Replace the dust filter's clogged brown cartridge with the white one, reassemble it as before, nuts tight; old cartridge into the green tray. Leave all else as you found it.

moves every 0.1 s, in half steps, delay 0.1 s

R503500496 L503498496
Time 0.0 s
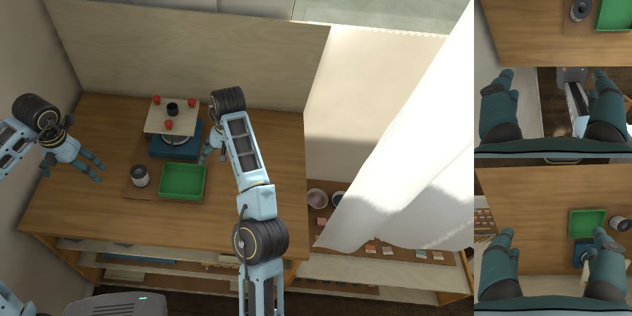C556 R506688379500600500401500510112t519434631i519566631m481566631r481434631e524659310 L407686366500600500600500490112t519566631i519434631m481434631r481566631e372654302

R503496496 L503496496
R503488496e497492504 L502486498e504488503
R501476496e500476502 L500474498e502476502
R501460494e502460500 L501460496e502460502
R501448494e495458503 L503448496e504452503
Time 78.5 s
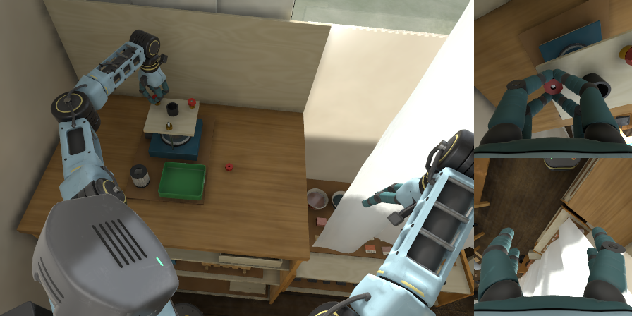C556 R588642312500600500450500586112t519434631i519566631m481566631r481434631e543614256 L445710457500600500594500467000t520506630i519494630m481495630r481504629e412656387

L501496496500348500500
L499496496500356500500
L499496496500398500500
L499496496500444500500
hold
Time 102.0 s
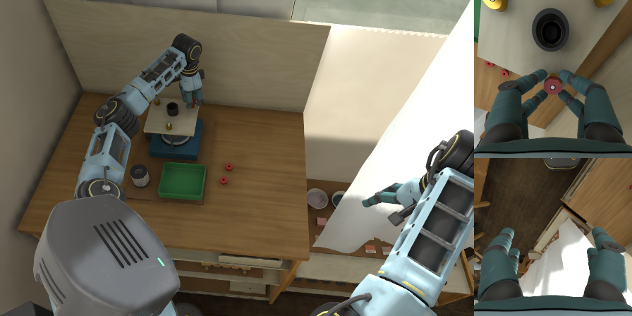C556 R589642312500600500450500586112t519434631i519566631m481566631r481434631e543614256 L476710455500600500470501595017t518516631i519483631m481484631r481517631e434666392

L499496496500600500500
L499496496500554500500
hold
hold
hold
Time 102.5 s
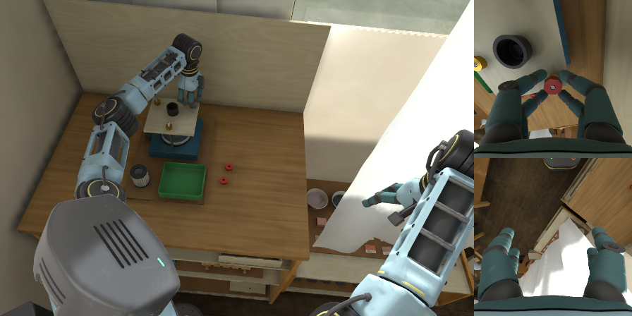C556 R589642312500600500450500586112t519434631i519566631m481566631r481434631e543614256 L476710455500600500535500594017t518516631i519483631m481484631r481517631e433665392

hold
hold
hold
L499498494
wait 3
L499498496500498500500t500495500i500506500m500506500r500494500
L499498496500488500500
L499498496500450500500t500495500i500506500m500506500r500494500
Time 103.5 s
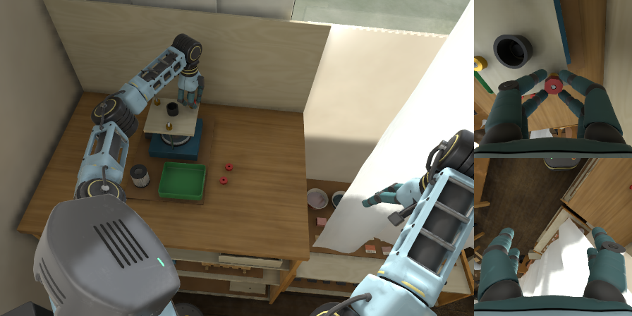C556 R589642312500600500450500586112t519434631i519566631m481566631r481434631e543614256 L476710455500600500535500594016t518516631i519484631m481484631r481516631e433665392

L499498496500406500500t500499500i500506500m500506500r500494500
L499498496500372500500i500506500m500501500r500494500
L499498496500356500500i500506500r500500499
L496498497500352500500t500493497i500507496m500509496r500492496
L496498497500350500500t500487495i500515492m500518492r500484492
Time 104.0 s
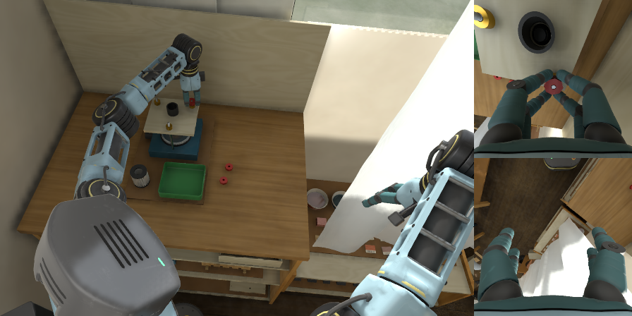C556 R589642312500600500450500586112t519434631i519566631m481566631r481434631e543614256 L476710455500600500472500596004t518512632i519493632m481490632r481508632e433666392

L496498497500350500500t500484493i500521487m500524487r500478488e506500501
L497496495500350500500t500487494m500521488r500479488
L497496495502350500500t500488494m500521488
L497496495500350500500t500488494
L497496495500350500500
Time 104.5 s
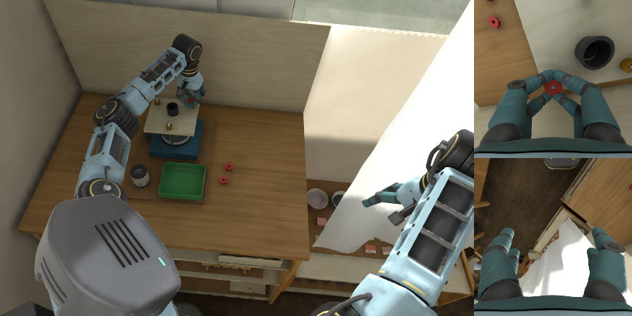C556 R589642312500600500450500586112t519434631i519566631m481566631r481434631e543614256 L476710455500600500402500519000t519507630i519495630m481494631r481506630e433667392

L497496493500350500500
L497496493500348500500
L497494493500348500500
L497494493500350500500
L497494493500350500500
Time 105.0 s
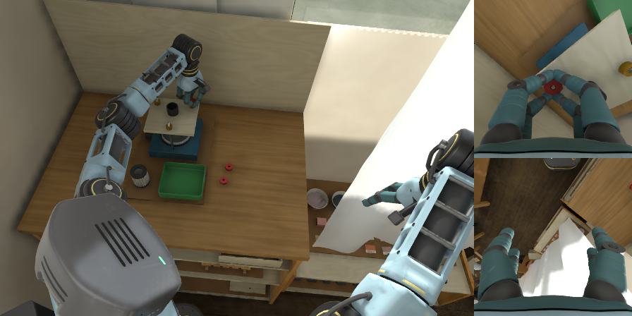C556 R589642312500600500450500586112t519434631i519566631m481566631r481434631e543614256 L476710455500600500439500421000t519505629i519496630m481495630r481504629e434668391

L499494494500350500500e510502500
L499494494500350500500
L499494494502350500500
L499494494502350500500
L499494494502350500500
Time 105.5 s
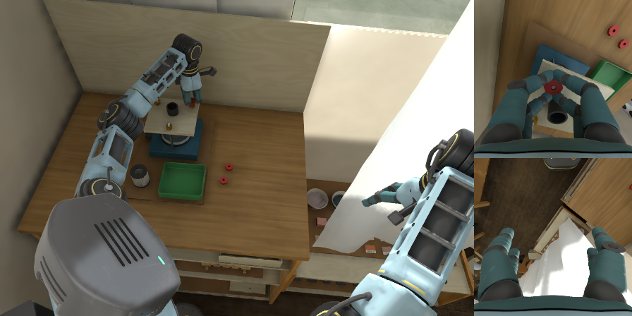C556 R589642312500600500450500586112t519434631i519566631m481566631r481434631e543614256 L476710455500600499542500409000t520505629i519496630m481495630r481504629e435669391

L499494494500350500500
L499494494500350500500
L499494496500350500500
L499494496502350500500e510504500
L499494496502358500500
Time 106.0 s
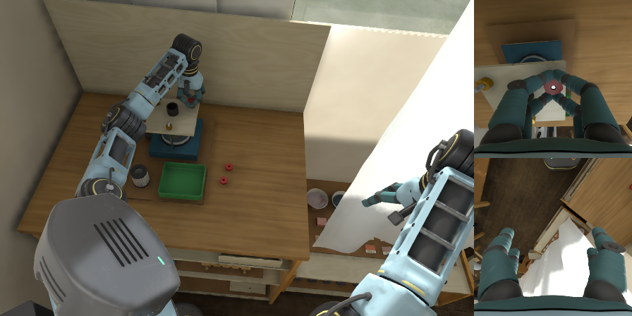C556 R589642312500600500450500586112t519434631i519566631m481566631r481434631e543614256 L476710455500600499599500485000t520505629i519496630m481495630r481504630e437672391

L499494496502398500500
L499494496500444500500
hold
hold
hold
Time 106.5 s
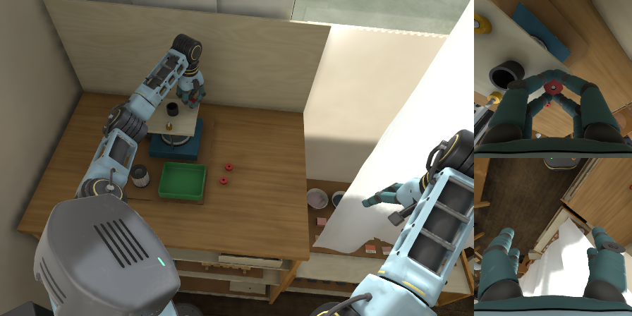C556 R589642312500600500450500586112t519434631i519566631m481566631r481434631e543614256 L476710455500600499580501559000t520505629i519496630m481495630r481504630e438673390

hold
L499494496502502500500t499491496i500516491m500517490r500484491
L499494496502504500500t499499499i500505496m500506496r500495496
L499494496500506500500t499507501i500493500m500494500r500507500
L499496496500514498500t499510502i500489501m500489501r500511501
L499496496500550500500t499510502i500489501m500489501r500512502
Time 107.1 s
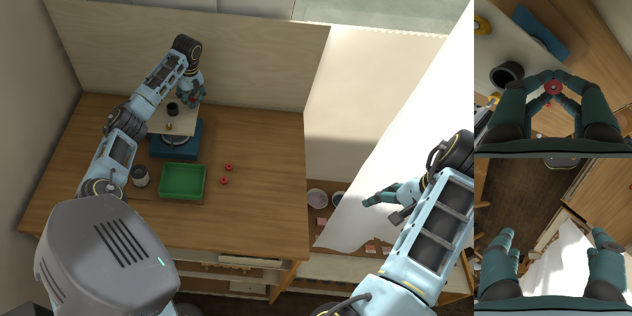C556 R589642312500600500450500586112t519434631i519566631m481566631r481434631e543614256 L476710455500600500582501558001t519509630i519492630m481492630r481507629e438673390

L499496496500592500500t500507501i500490501m500490501r500511502
L499498496500626500500t500502500i500496501m500496500r500505501
L499498496500640500500i500500501m500500501r500501500
L499498496500646500500t500499500i500501500m500502500r500498500
L499498496500650500500
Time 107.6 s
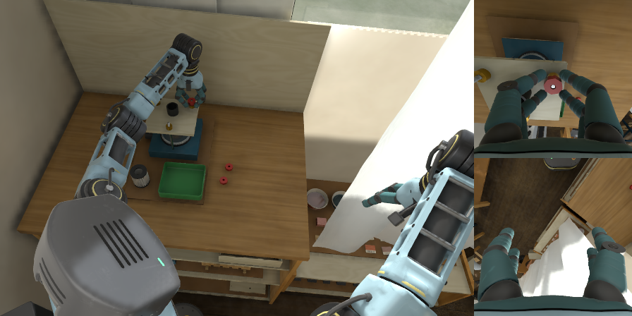C556 R589642312500600500450500586112t519434631i519566631m481566631r481434631e543614256 L476710455500600500599500488018t519517631i519483631m481483631r481518631e437671391

L499498496500650498500i500501500
L499498496500650498500
L497498495500650500500
L499498496500650500500
L499498496500650500500
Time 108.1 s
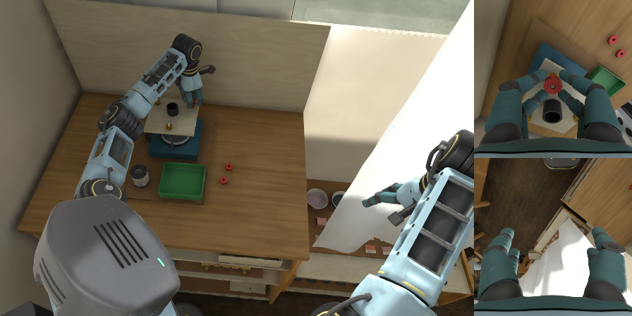C556 R589642312500600500450500586112t519434631i519566631m481566631r481434631e543614256 L476710455500600500544500410017t519516631i519484631m481484631r481516631e435670391

L499498496500650500500
L499498496500650500500e496486501
L499498496500650500500
L499498496500650500500
L497498495500650500500
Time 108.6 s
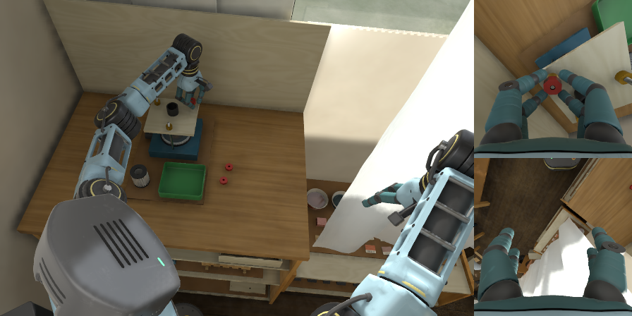C556 R589642312500600500450500586112t519434631i519566631m481566631r481434631e543614256 L476710455500600500432500427016t519516631i519484631m481484631r481516631e434668391

L499496496500650500500
L499498496500650500500
L499498496500650500500
L499498496500650500500
L499498496500650500500
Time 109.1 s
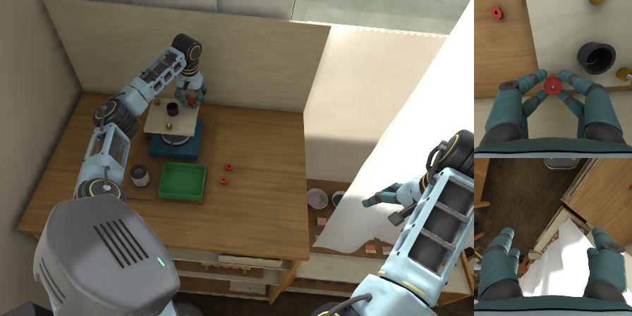C556 R589642312500600500450500586112t519434631i519566631m481566631r481434631e543614256 L476710455500600500404500528016t519516631i519484631m481484631r481516631e433667392

L499498496500650500500
L499498496500650500500
L499498496502650500500
L499498496502650500500
L499496496502642500500
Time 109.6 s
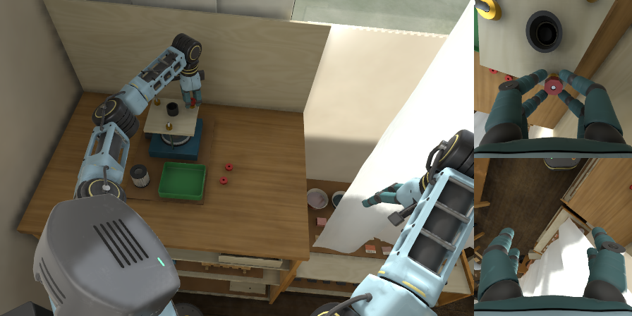C556 R589642312500600500450500586112t519434631i519566631m481566631r481434631e543614256 L476710455500600500481500598016t519516631i519484631m481484631r481516631e433666392

L499498496500602500500
hold
hold
L499496496500504500500
hold
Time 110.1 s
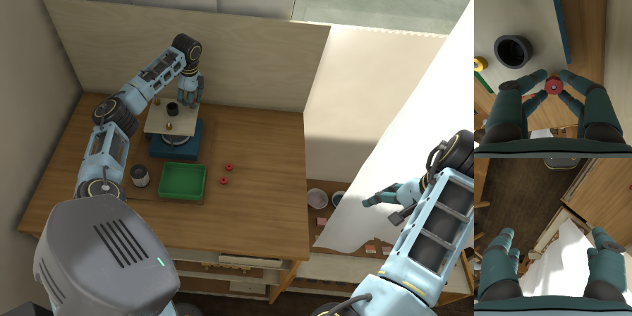C556 R589642312500600500450500586112t519434631i519566631m481566631r481434631e543614256 L476710455500600500536500593016t519516631i519484631m481484631r481516631e433665392

hold
hold
L500498498500498500500t500495500i500506500m500505500r500495500
L500498498500488500500
L500498498502450500500t500495500i500506500m500505500r500494500
L499498496502406500500t500495500i500506500m500505500r500494500
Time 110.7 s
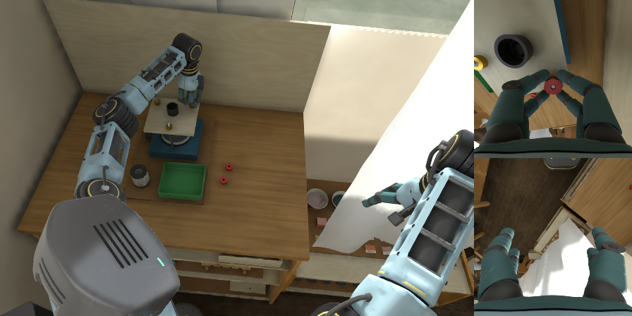C556 R589642312500600500450500586112t519434631i519566631m481566631r481434631e543614256 L476710455500600499532501595008t519512631i519488631m481488631r481512631e434665392

L499498496502372500500t500495500i500506500m500505500r500494500e502500500
L499498496500356500500t500495500i500505500m500505500r500494500
L499498496500352500500t500497499i500505498m500504498r500495498
L499500496500350500500t500492496i500513493m500512494r500487493
L499500496500350500500t500488493i500521488m500520489r500480488
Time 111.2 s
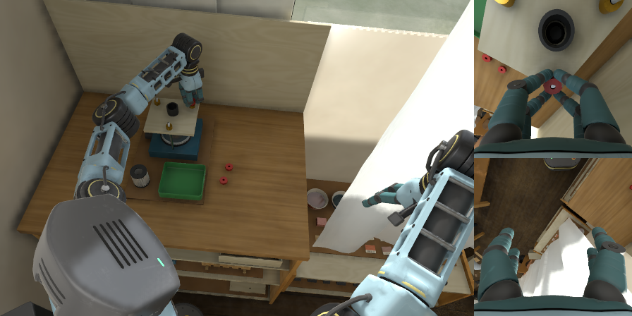C556 R589642312500600500450500586112t519434631i519566631m481566631r481434631e543614256 L476710455500600500443500582000t519508632i519493632m481491632r481508632e433666392

L499498496500350498500t500486492i500522486m500522487r500479487
L499496496500350498500i500522487m500521488
L499496496500350500500m500520489r500480489
L499496496500348500500i500521488e510502502
L499496496500348500500
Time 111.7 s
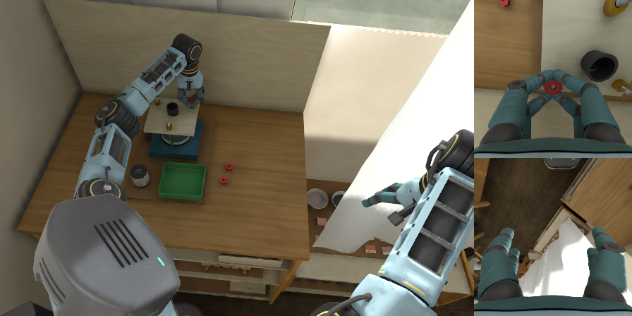C556 R589642312500600500450500586112t519434631i519566631m481566631r481434631e543614256 L476710455500600500401500487000t519506630i519495630m481493630r481505630e434667391

L499496496500350500500
L499496496500350500500
L499496496500350500500
L499496494502350500500r500482490
L499496494502350500500
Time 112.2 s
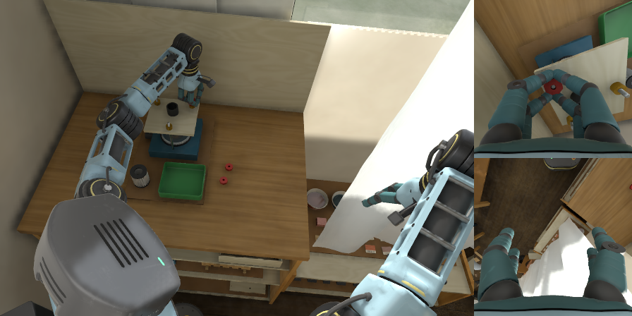C556 R589642312500600500450500586112t519434631i519566631m481566631r481434631e543614256 L476710455500600499467499406000t520506630i519495630m481495630r481503630e435668391

L499496494502350500500e506504501
L499496496500350500500
L499496496500348500500
L499496496500348500500
L499496496500350500500
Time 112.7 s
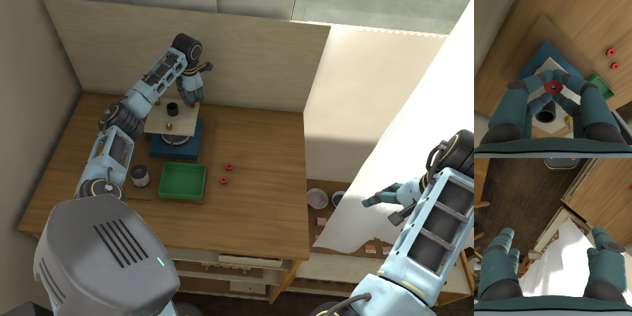C556 R589642312500600500450500586112t519434631i519566631m481566631r481434631e543614256 L476710455500600500569500428000t520506630i519495630m481495630r481503630e436670391

L499496496500350500500
L499496496500350500500
L501496496502350500500
L501496496500358500500e512504500
L499496496500398500500
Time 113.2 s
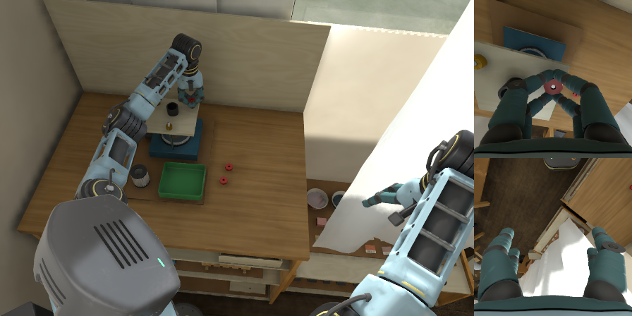C556 R589642312500600500450500586112t519434631i519566631m481566631r481434631e543614256 L476710455500600500596500529000t520506630i519495631m481495630r481503630e437672391

L499496496500444500500
hold
hold
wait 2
L498496498500502500500t499489495i500519490m500516491r500485491
L498496498500504500500t499497498i500507495m500506496r500495496
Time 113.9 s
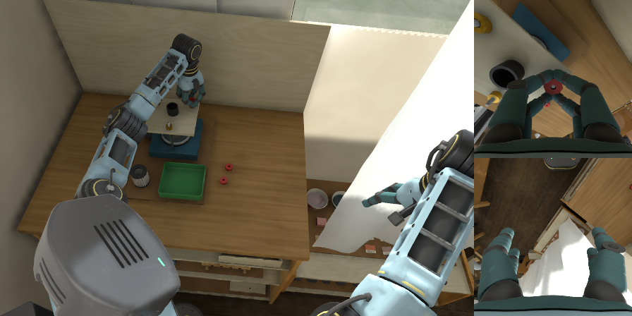C556 R589642312500600500450500586112t519434631i519566631m481566631r481434631e543614256 L476710455500600500580500560000t520506630i519495631m481495630r481503630e438673390

L499496496500506500500t499507501i500494500m500494501r500508501
L499496496500514500500t499510501i500490500m500489501r500512501
L499496496500550500500t499510502i500489501m500489502r500513502
L499496496500592500500t500507501i500490501m500490501r500511501
L499498496500626500500t500502500i500496500m500496500r500505500
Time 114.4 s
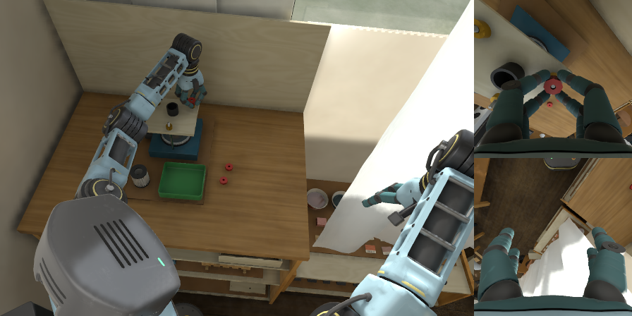C556 R589642312500600500450500586112t519434631i519566631m481566631r481434631e543614256 L476710455500600500586500551013t519515631i519486631m481486631r481513631e438672391

L499498496500640500500t500499500i500501500m500500499r500501500
L499498496500646500500i500502500m500502500r500498500
L499498496500650500500t500499500
L499498496500650498500
L499498496500650498500
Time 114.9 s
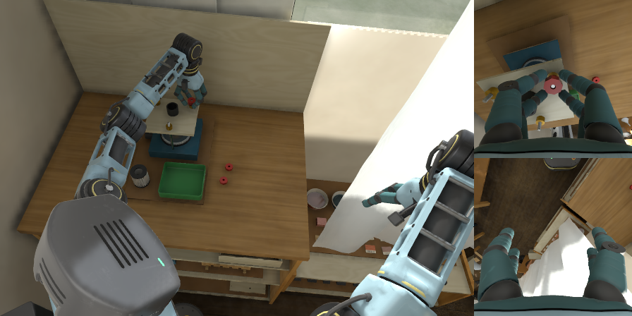C556 R589642312500600500450500586112t519434631i519566631m481566631r481434631e543614256 L476709455499600500590500456016t519516631i519484631m481484631r481517631e437671391

L499498496500650500500
L499498496500650500500
L499498496500650500500
L499498496500650500500e494486501
L499498496500650500500
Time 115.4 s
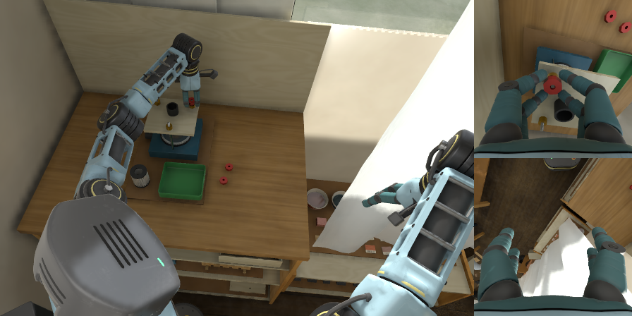C556 R589642312500600500450500586112t519434631i519566631m481566631r481434631e543614256 L476710455500600500513500401016t519516631i519484631m481484631r481516631e435669391

L499496496500650500500
L499498496500650500500
L499498496500650500500
L499498496500650500500
L499498496500650500500
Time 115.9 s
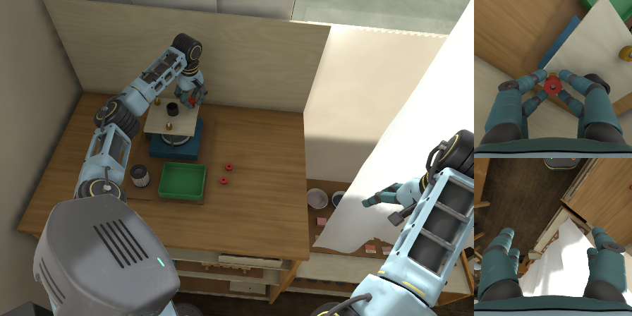C556 R589642312500600500450500586112t519434631i519566631m481566631r481434631e543614256 L476709455500600500417500444016t519516631i519484631m481484631r481516631e434667391

L499498496500650500500
L499498496500650500500
L499498496500650500500
L499498496500650500500
L499498496500650500500
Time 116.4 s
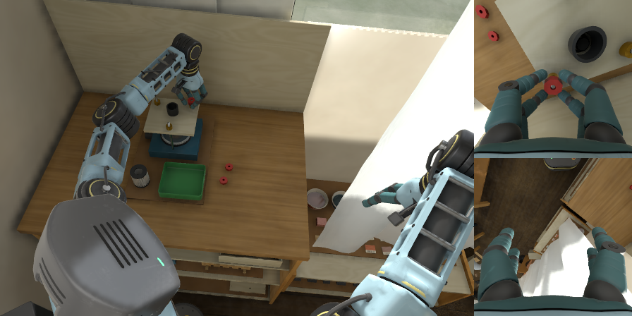C556 R589642312500600500450500586112t519434631i519566631m481566631r481434631e543614256 L476710455500600500418500557016t519516631i519484631m481484631r481516631e433666392

L499498496500650500500
L499498496502650500500
L499496496502642500500
L499496496502602500500
L499498496500556500500
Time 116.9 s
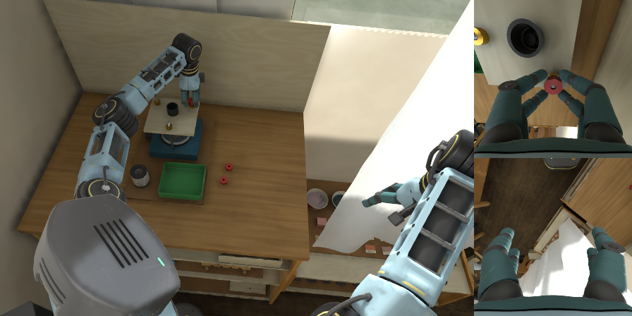C556 R589642312500600500450500586112t519434631i519566631m481566631r481434631e543614256 L476710455500600500513500599016t519516631i519484631m481484631r481516631e433666392

L498498498
hold
hold
L499498496
L499498496500498500500t500495500i500505500m500505500r500495500
L499498496500496500500
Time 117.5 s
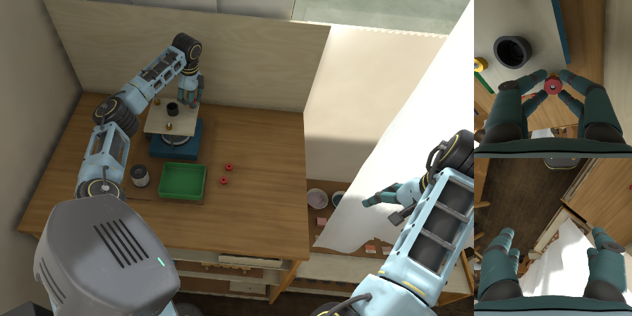C556 R589642312500600500450500586112t519434631i519566631m481566631r481434631e543614256 L476710455500600500537500593016t519516631i519484631m481484631r481516631e433665392

L499498496500470500500t500494500i500505500m500505500r500495500
L499498496502426500500t500494500i500505500m500505500r500495500e502496502
L499498496502386500500t500494500i500505500m500500499r500495500
L499496496500362500500t500494500i500505500m500499500r500495500
L499498494500354500500i500505500r500495500
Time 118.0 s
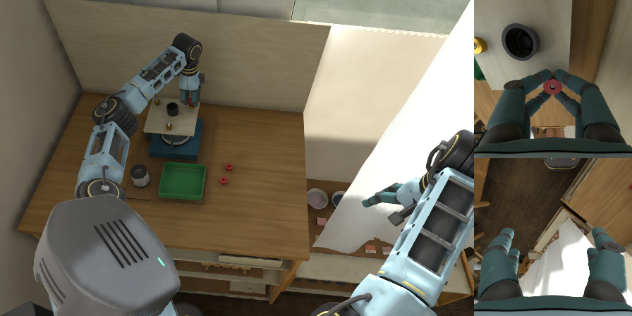C556 R589642312500600500450500586112t519434631i519566631m481566631r481434631e543614256 L476710455500600500513500599003t519509632i519490631m481489631r481510631e433665392

L499498494500350500500t500493497i500509496m500510497r500492497
L499498494500350500500t500487493i500518491m500520492r500483491
L499498494500350500500t500483490i500524486m500525487r500477486
L499496494500350498500m500522488r500478487
L499496496500350500500t499485492
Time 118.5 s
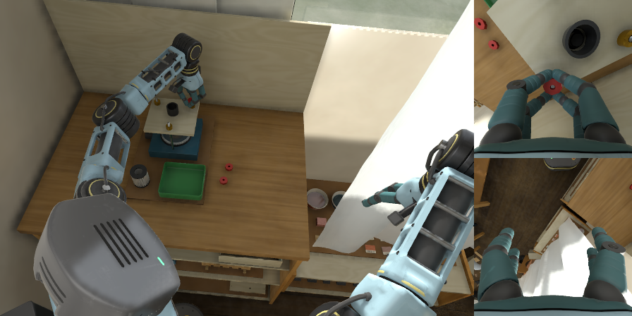C556 R589642312500600500450500586112t519434631i519566631m481566631r481434631e543614256 L476710455500600500419500559000t519505631i519493631m481493630r481506631e433666392

L499494496500350500500i500521488r500481489
L499494496500350500500
L499496496500350500500e506500499
L499496496502348500500
L499494496502348500500
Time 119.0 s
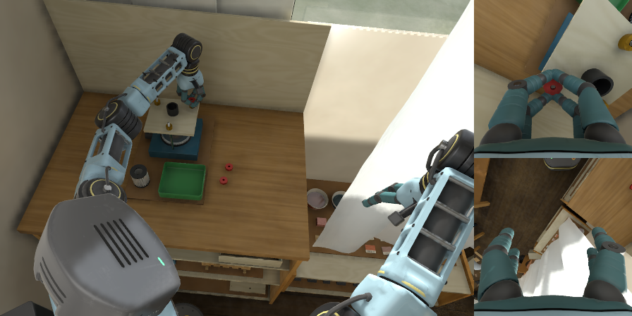C556 R589642312500600500450500586112t519434631i519566631m481566631r481434631e543614256 L476710455500600500416500446000t520503630i519496630m481495630r481504630e434668391

L499494496500348500500
L499494496500350498500
L499494496500350498500
L499496494502350500500
L499496494502350500500
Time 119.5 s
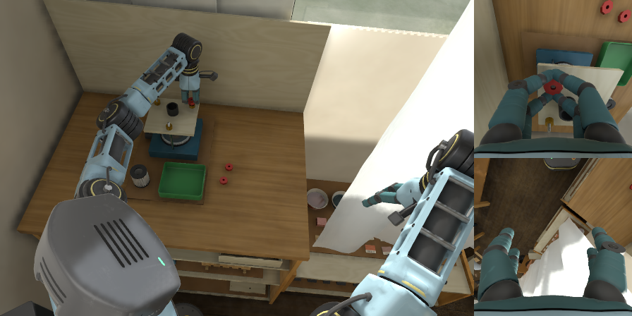C556 R589642312500600500450500586112t519434631i519566631m481566631r481434631e543614256 L476710455500600500511500401000t520503630i519496630m481495630r481504630e435669391

L499494496500350500500
L499494496500350500500
L499494496500350500500e512504500
L499494496502350500500
L499494496502350500500r500481489
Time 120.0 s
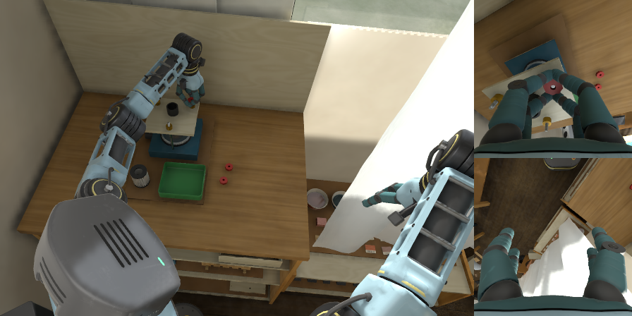C556 R589642312500600500450500586112t519434631i519566631m481566631r481434631e543614256 L476710455500600499593500464000t520503630i519496630m481495630r481504630e437671391

L499494496500348500500
L499496496500374500500
L499496496500422500500
hold
hold
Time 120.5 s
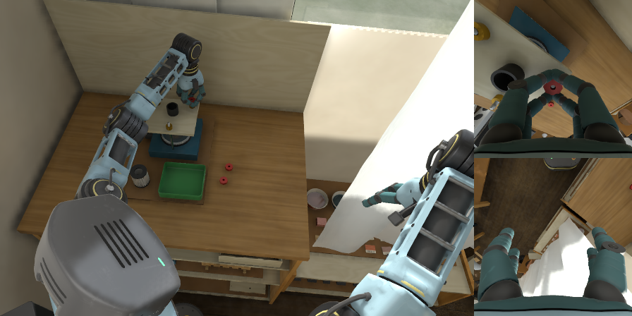C556 R589642312500600500450500586112t519434631i519566631m481566631r481434631e543614256 L476710455500600499585500553000t520503630i519496630m481495630r481504630e438673391

hold
hold
L499494496500502500500t499489494i500517490m500516491r500484491
L499494496500504500500t499499498i500506495m500506496r500495496
L499496496500506500500t499509500i500493499m500494500r500507500
L499496496502512500500t499513501i500489501m500490501r500512501
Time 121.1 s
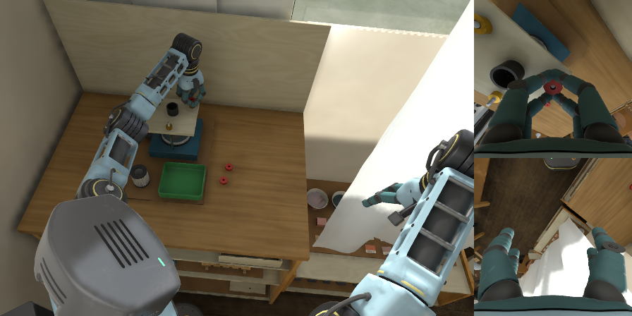C556 R589642312500600500450500586112t519434631i519566631m481566631r481434631e543614256 L476710455500600499581500559000t520503630i519495630m481495630r481504630e438673391

L499494496502550500500t499513502i500489502m500489502r500512502
L499496496500592500500t499508501i500490501m500490501r500511501
L499498496500628500500t499502501i500496501m500495501r500504501
L499500496500644500500t500499500i500499500m500499500r500501500
L497498495500650500500i500502500m500502500r500498500
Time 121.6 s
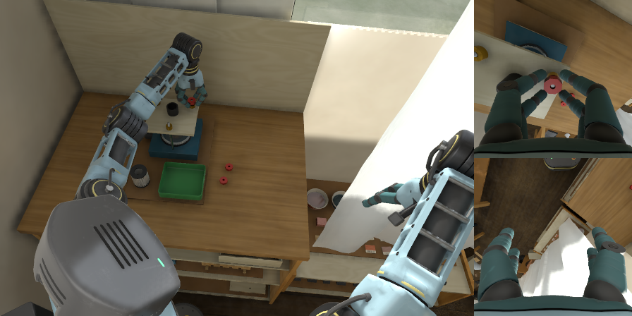C556 R589642312500600500450500586112t519434631i519566631m481566631r481434631e543614256 L476709455500600500598500518019t519518631i519482631m481482631r481518631e438672391

L497498495500652500500e491484503
L499498496500652500500
L499498496500652500500
L499498494500652500500
L499498496500654500500
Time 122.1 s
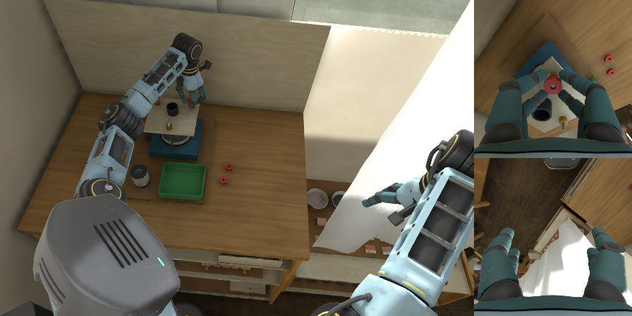C556 R589642312500600500450500586112t519434631i519566631m481566631r481434631e543614256 L476709455499600500561500420016t519516631i519484631m481484631r481516631e436669391

L499498496500654500500
L499496496498652500500
L499496496498652500500
L499498496500652500500
L499498496500654500500
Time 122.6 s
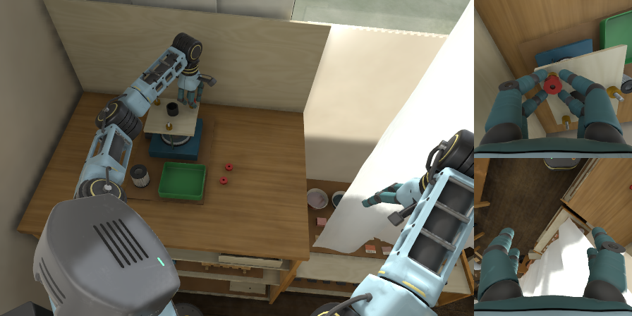C556 R589642312500600500450500586112t519434631i519566631m481566631r481434631e543614256 L476709455500600500465500406016t519516631i519484631m481484631r481516631e435668391

L499498496500654500500
L499498496500652500500
L499498496500652500500
L499498496500652500500
L499498496500654500500
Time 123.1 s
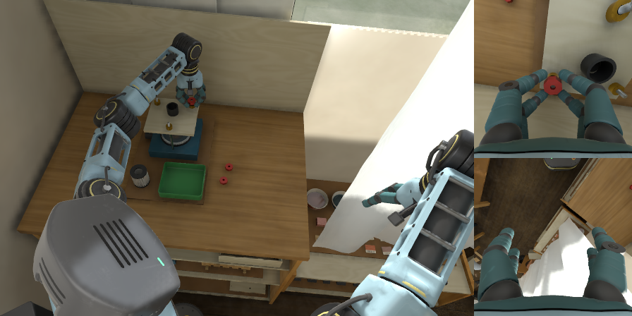C556 R589642312500600500450500586112t519434631i519566631m481566631r481434631e543614256 L476709455500600500400500502016t519516631i519484631m481484631r481516631e434667391

L499498496500654500500
L499498496500644500500
L499498496500602500500
L499498496500556500500
hold
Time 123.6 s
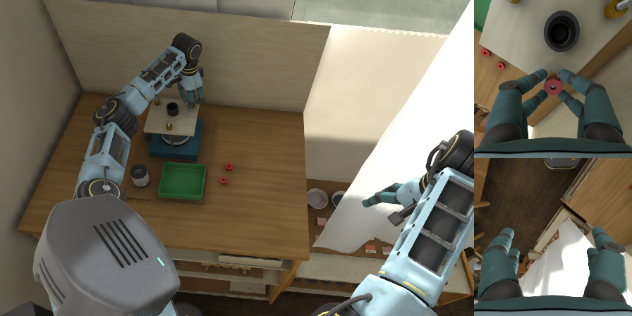C556 R589642312500600500450500586112t519434631i519566631m481566631r481434631e543614256 L476709455500600500451500587016t519516631i519484631m481484631r481516631e434666392

hold
hold
hold
L499498496502496500500t500495500i500505500m500505500r500495500
L499498496502488500500
L499496496500448500500t500495500i500505500m500505500r500495500e502494500
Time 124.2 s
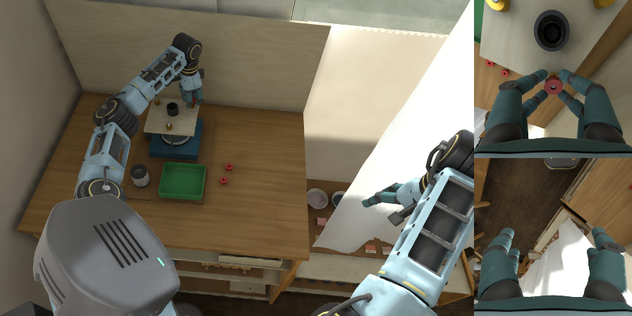C556 R589642312500600500450500586112t519434631i519566631m481566631r481434631e543614256 L476709455500600500459500591014t519515631i519485631m481485631r481515631e433666392

L499496496500404500500t500495500i500505500m500505500r500495500
L498496498500368500500t500495500i500505500m500499500r500495500
L499498496500354500500t500494500i500505500m500499500r500495500
L499498496500348500500t500498499i500502499m500502499r500499499
L499498496500348500500t500496498i500507497m500508498r500495498
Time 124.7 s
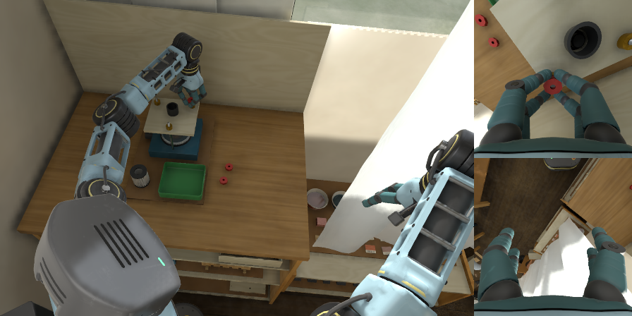C556 R589642312500600500450500586112t519434631i519566631m481566631r481434631e543614256 L476709455500600500411500546001t519508632i519491632m481488631r481508631e433666392

L499498496500348500500t500493496i500511494m500512495r500490495
L499498496502348500500t500492496i500514493m500513495r500487494
L499496496502346500500m500511495
L499496496502346500500t499492497i500512495
L499496496500346498500
